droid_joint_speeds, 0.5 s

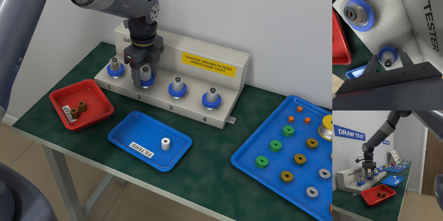R joints -1 60 66 1 54 99, 618 10 59, 1 1 -100, 99 -14 0, 59. Torso joints 537. Base. Camera -19 -460 722, 60 37 -71, 53 -85 0

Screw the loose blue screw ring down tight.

[0.00, -0.01, 0.01, -0.01, -0.01, 0.01, 0.59, 0.000, 0.000, 0.000, 0.000]
